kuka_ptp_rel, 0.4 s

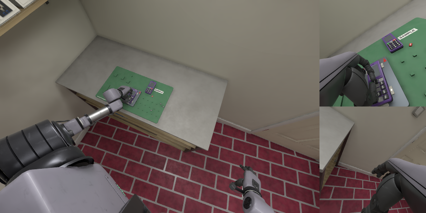R joints -9 36 105 -151 56 -170, 428 -319 131, 0 0 -100, 100 0 0, 96, tips 15 -12 123, 26 105 124, 5 106 125, -16 106 122, -40 102 103. L joints -24 34 94 7 -38 48, 346 502 46, 2 -5 -100, -88 -48 0, 0, tips 15 -36 108, 22 -54 109, 5 -44 64, -12 -42 57, -28 -39 52. Torso joints 621. Base. Head 45 68. Camera 201 40 889, 27 27 -92, 70 -71 0

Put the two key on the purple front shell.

L: PTP_REL {A1 0.77, A2 -1.07, A3 -1.79, A4 -0.66, A5 1.12, A6 -0.51}
L: GRIP(0.1)
